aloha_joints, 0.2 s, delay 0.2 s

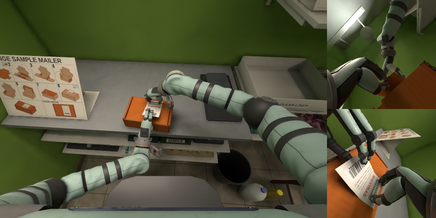R joints 58 21 -66 71 75 -51 -4, 508 44 964, 18 -3 -98, 30 95 2, 36, tips 12 15 104, 18 63 105, 3 64 105. L joints 15 22 -66 87 57 80 -81, 421 54 986, 95 -14 -26, -26 1 -96, 15, tips 12 -24 104, 17 -51 105, 3 -52 105. Torso joints 404. Base. Head 0 54. Camera 68 0 1526, 58 0 -82, 0 -100 0
[0.256, 0.388, -1.157, 1.520, 0.988, 1.398, -1.409, 0.18, 0.012, -0.024, 0.104, 0.017, -0.051, 0.105, 0.003, -0.052, 0.105, 1.014, 0.359, -1.146, 1.248, 1.317, -0.887, -0.078, 0.45, 0.012, 0.015, 0.104, 0.018, 0.063, 0.105, 0.003, 0.064, 0.105, 0.404, 0.000, 0.000, 0.000, 0.000, 0.949]

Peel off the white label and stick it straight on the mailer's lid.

[0.258, 0.388, -1.156, 1.519, 0.991, 1.397, -1.409, 0.27, 0.013, -0.020, 0.104, 0.018, -0.054, 0.105, 0.003, -0.054, 0.105, 1.010, 0.350, -1.150, 1.229, 1.317, -0.882, -0.089, 0.45, 0.015, 0.016, 0.104, 0.018, 0.065, 0.106, 0.004, 0.064, 0.105, 0.404, 0.000, 0.000, 0.000, 0.000, 0.949]
